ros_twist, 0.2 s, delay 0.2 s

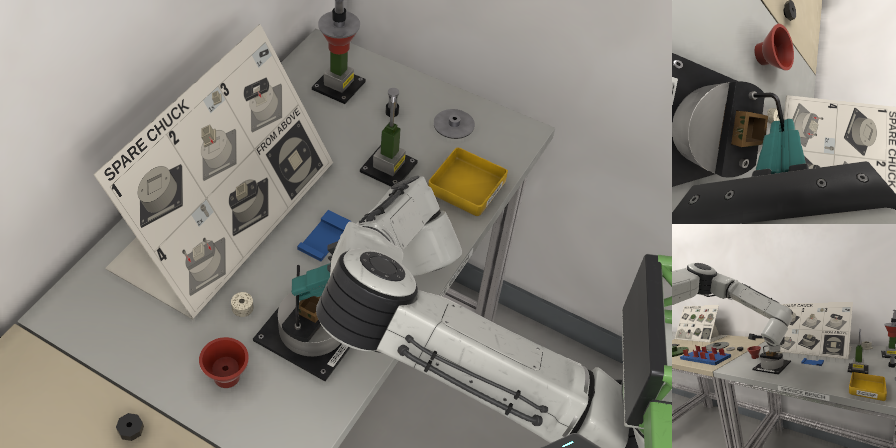R 811 -306 101, 85 15 -50, 49 8 87, 4. Base. Camera 614 553 1320, 11 -63 -77, -99 -17 0

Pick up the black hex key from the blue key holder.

twist: {linear: {x: 0.007, y: -0.001, z: -0.005}, angular: {x: -0.01, y: -0.01, z: 0.14}}
gripper: {position: 0.000}
cmd_vel: {linear: {x: 0.000, y: 0.000}, angular: {z: 0.00}}
